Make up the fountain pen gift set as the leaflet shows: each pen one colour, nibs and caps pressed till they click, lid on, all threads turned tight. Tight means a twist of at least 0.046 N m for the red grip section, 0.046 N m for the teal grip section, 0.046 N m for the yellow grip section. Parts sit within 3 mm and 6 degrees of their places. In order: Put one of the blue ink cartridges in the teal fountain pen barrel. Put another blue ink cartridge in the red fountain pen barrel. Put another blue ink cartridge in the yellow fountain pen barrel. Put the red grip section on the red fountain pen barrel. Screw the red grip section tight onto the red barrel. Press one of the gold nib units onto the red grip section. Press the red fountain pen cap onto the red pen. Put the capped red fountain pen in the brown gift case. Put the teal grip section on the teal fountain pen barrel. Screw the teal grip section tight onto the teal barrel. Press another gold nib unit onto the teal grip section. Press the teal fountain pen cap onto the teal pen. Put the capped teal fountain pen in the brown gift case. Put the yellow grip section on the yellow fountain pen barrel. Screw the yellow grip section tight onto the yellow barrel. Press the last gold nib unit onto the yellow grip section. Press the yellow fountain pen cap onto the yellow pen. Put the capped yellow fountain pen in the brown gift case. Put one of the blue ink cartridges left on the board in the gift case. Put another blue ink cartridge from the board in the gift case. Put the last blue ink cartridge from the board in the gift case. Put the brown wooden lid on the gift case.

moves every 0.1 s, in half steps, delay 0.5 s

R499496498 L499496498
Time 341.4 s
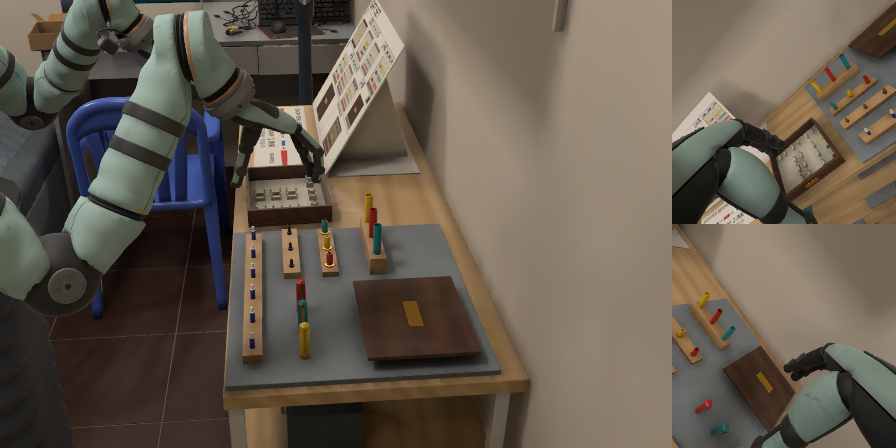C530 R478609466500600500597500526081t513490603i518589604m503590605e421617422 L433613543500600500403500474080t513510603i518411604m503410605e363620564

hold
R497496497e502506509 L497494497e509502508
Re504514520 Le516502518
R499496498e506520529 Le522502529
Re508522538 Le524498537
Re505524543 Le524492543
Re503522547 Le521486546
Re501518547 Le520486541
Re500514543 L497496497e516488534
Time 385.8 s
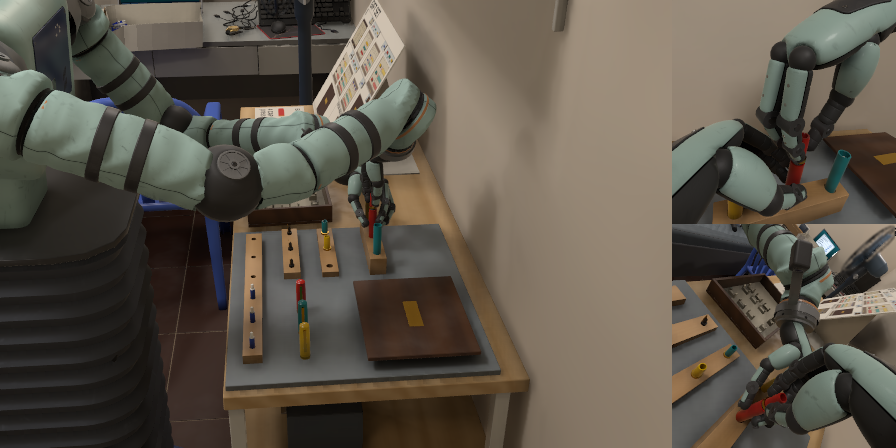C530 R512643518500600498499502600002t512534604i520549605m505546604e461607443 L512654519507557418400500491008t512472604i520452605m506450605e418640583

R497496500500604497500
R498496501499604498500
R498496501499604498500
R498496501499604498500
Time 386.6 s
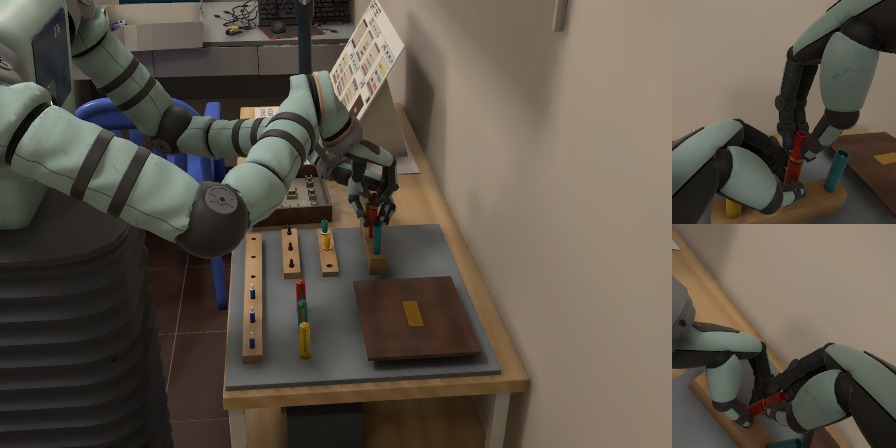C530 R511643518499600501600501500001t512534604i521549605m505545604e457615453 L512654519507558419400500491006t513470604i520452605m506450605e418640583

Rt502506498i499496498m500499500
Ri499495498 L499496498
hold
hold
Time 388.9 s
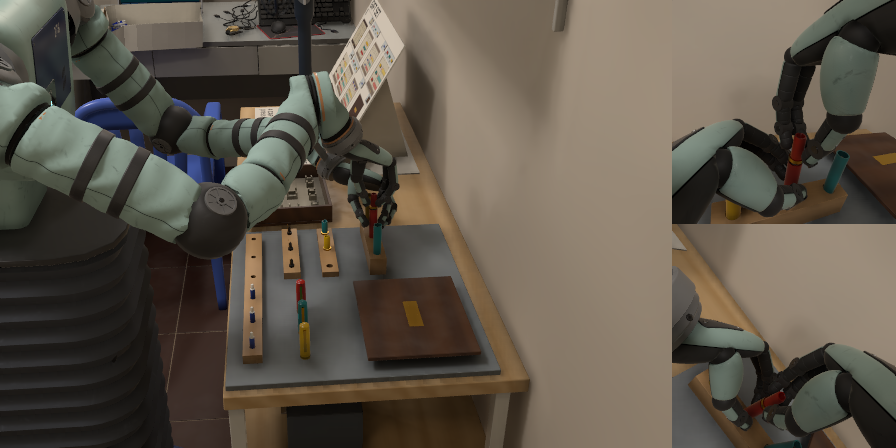C530 R511644518500600499591501542011t513528604i521553605m505549605e459612440 L512654519507557419400500491014t513474604i520448605m506446605e419640583

R498494501503398500500
R497494503501406502500
R500496503500414500500
R498496501500436500500
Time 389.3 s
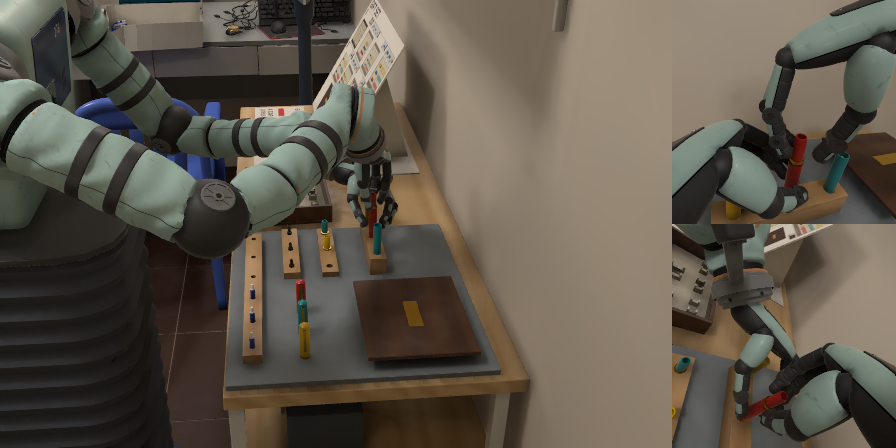C530 R512644517500600498534502594016t513525604i520554605m505553605e461607440 L512654519507558419400500491017t513475604i520446605m506446605e419640583

R493494501498470501500
hold
hold
hold
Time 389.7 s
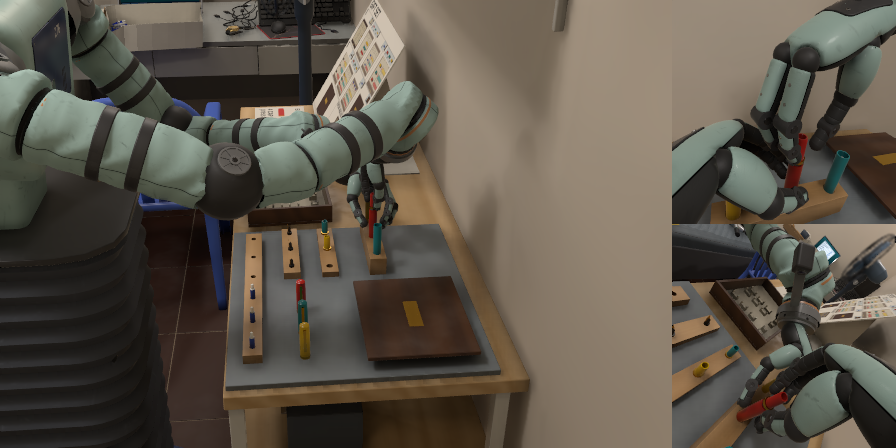C530 R512643518500600500461500592016t513525604i520553605m505553605e465598459 L512654519507558419400500491017t513476604i520445605m506445605e418640583

hold
hold
R493498498
hold
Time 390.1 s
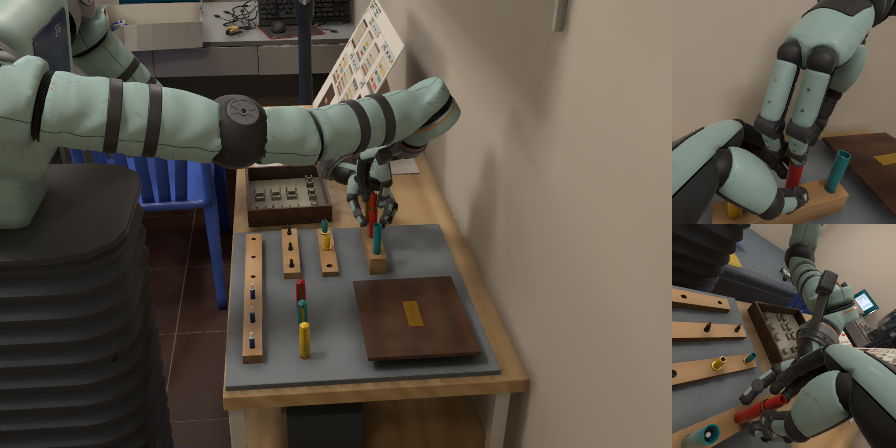C530 R512643518500600500442499581016t513525604i520553605m505553605e465594466 L512654519507557418400500491018t513476604i520445605m506445605e418640583

hold
R495496497
hold
Rt500503500i500498500m500498500 Lt500498500i500503500m500503500
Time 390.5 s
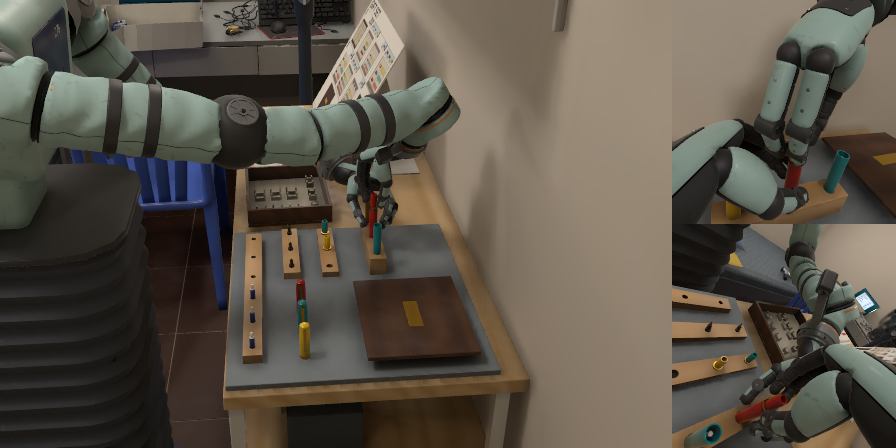C530 R512643518500600500442500582016t513525604i520553605m505553605e465594465 L512654519507557418400500491018t513476604i520445605m506445605e418640583

R496496501500502500500t500505500i500495500m500496500 L497498500t500496500i500505500m500505500
R496496501500504500500 L497498503i500505500
R496496498500506500500t500504500i500495500m500496500 Lt500497500i500505500m500505500
R496496495499516498500t500501500i500499500m500499500 Lt500497500i500505500m500505500
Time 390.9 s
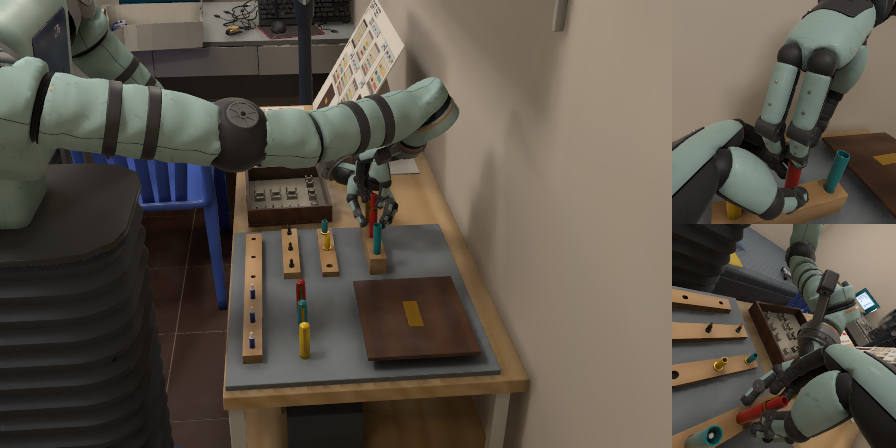C530 R512643518500600500442500582016t513525604i520553605m505553605e465594465 L512654519507557418400500491018t513476604i520445605m506445605e418640583

R496496495500550497500t500505498i500497499m500498499 Lt500501500i500506500m499501500
R496498495502584499500t501507498m500497499 L497496497t500498499i499502499m499502499
R496498495503600500500t501508498i499497499 Lt500493498i499503498m499503498
R495496497503604500500t501507498i499497499m499496499 Lt501489496i498504497m500505497
